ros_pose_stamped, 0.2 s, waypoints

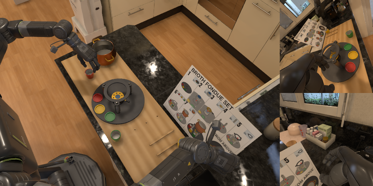R 686 -488 244, 54 19 -82, 35 -94 1, 28, tips 15 25 125, 23 68 125, 7 69 126, -10 40 66, -22 39 60. L 453 211 189, 4 -4 -100, -49 87 -5, 46, tips 15 -16 124, 24 -78 126, 7 -77 125, -10 -40 66, -22 -39 59. Base. Camera 269 -528 1074, 30 45 -84, 84 -55 0
right_pose: {position: {x: 0.6861, y: -0.4881, z: 0.2440}, orientation: {x: -0.939, y: -0.168, z: -0.294, w: 0.050}}
right_gripper: {position: 0.0282}
right_thumb: {thumb_x: 0.0146, thumb_y: 0.0253, thumb_z: 0.1246}
right_index: {index_x: 0.0234, index_y: 0.0681, index_z: 0.1253}
right_middle: {middle_x: 0.0067, middle_y: 0.0688, middle_z: 0.1257}
right_ring: {ring_x: -0.0100, ring_y: 0.0404, ring_z: 0.0658}
right_little: {little_x: -0.0218, little_y: 0.0389, little_z: 0.0601}
left_pose: {position: {x: 0.4532, y: 0.2109, z: 0.1888}, orientation: {x: -0.252, y: 0.967, z: -0.024, w: 0.012}}
left_gripper: {position: 0.0462}
left_thumb: {thumb_x: 0.0148, thumb_y: -0.0162, thumb_z: 0.1243}
left_index: {index_x: 0.0237, index_y: -0.0776, index_z: 0.1258}
left_middle: {middle_x: 0.0066, middle_y: -0.0772, middle_z: 0.1254}
left_ring: {ring_x: -0.0098, ring_y: -0.0401, ring_z: 0.0658}
left_little: {little_x: -0.0216, little_y: -0.0386, little_z: 0.0593}
base: {forward: 0.0000, left: 0.0000, turn_left: 0.000}

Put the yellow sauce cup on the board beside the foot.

right_pose: {position: {x: 0.6867, y: -0.4874, z: 0.2431}, orientation: {x: -0.940, y: -0.168, z: -0.294, w: 0.050}}
right_gripper: {position: 0.0276}
right_thumb: {thumb_x: 0.0147, thumb_y: 0.0252, thumb_z: 0.1246}
right_ring: {ring_x: -0.0101, ring_y: 0.0393, ring_z: 0.0646}
right_little: {little_x: -0.0215, little_y: 0.0388, little_z: 0.0601}
left_pose: {position: {x: 0.4542, y: 0.2113, z: 0.1884}, orientation: {x: -0.248, y: 0.968, z: -0.021, w: 0.011}}
left_gripper: {position: 0.0459}
left_thumb: {thumb_x: 0.0146, thumb_y: -0.0160, thumb_z: 0.1243}
left_index: {index_x: 0.0236, index_y: -0.0776, index_z: 0.1258}
left_ring: {ring_x: -0.0098, ring_y: -0.0401, ring_z: 0.0660}
left_little: {little_x: -0.0214, little_y: -0.0386, little_z: 0.0593}
base: {forward: -0.0268, left: 0.1010, turn_left: 0.000}
